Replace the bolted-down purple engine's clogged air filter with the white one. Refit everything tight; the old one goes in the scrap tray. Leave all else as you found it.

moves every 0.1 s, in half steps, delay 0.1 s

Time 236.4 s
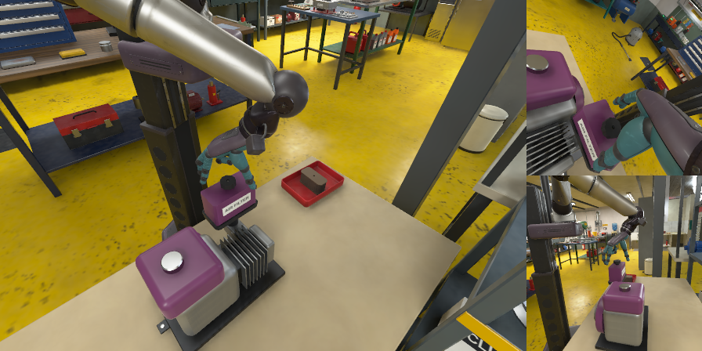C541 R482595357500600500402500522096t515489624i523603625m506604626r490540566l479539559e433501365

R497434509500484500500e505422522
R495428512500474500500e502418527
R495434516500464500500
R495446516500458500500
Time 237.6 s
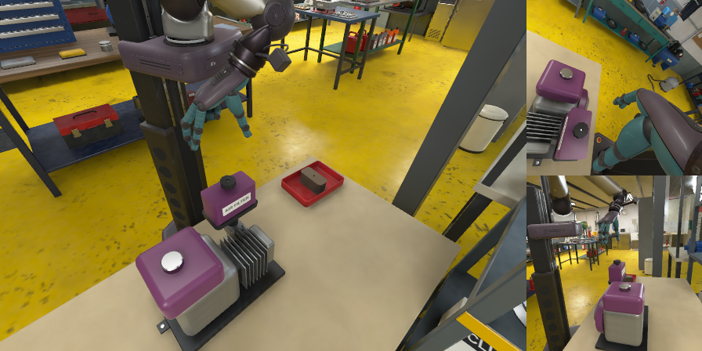C541 R479571364500600500407500463096t515489624i523603625m506604626r490540566l479539559e428476377

R499500503
hold
hold
R499498503
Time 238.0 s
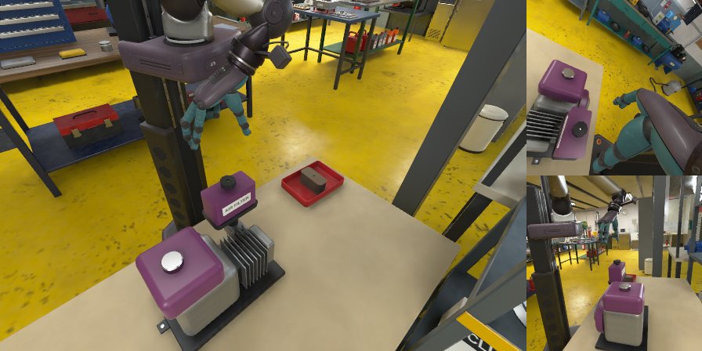C541 R479571364500600500407500462096t515489624i523603625m506604626r490540566l479539559e427476377

hold
hold
hold
hold
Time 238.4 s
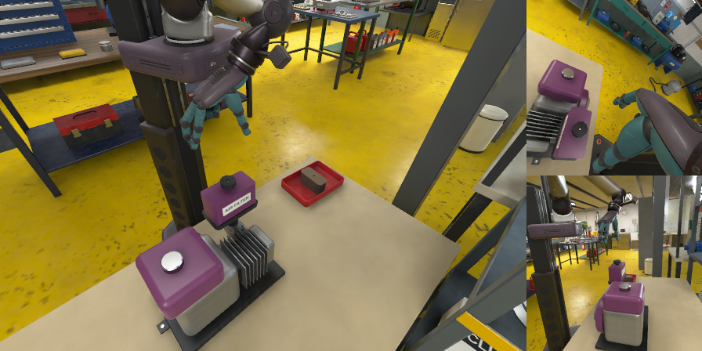C541 R479571364500600500407500462096t515489624i523603625m506604626r490540566l479539559e427476377

done
